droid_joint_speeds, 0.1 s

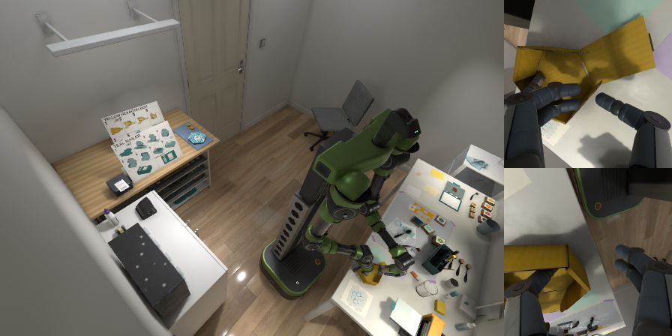R joints -44 -8 89 -18 -54 -114, 339 51 790, -17 29 -94, -97 15 22, 78, tips 0 -48 146, 12 48 147, -12 48 146. L joints -14 5 79 -18 -70 -126, 471 123 803, -25 -18 -95, 77 56 -31, 19, tips 0 19 130, 12 -18 130, -12 -18 130. Torso joints 743. Base. Camera 182 -910 2278, -44 48 -76, 65 75 10

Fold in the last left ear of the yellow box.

[0.00, 0.00, 0.00, 0.00, 0.00, 0.00, 0.35, 0.000, 0.000, 0.000, 0.000, 0.000, 0.000, 0.000, 0.000, 0.000, -0.01, 0.04, -0.20, -0.05, 0.10, 0.19, 0.85, 0.000, 0.000, 0.000, 0.000, 0.000, 0.000, 0.000, 0.000, 0.000, 0.000, 0.000, 0.000, 0.00]
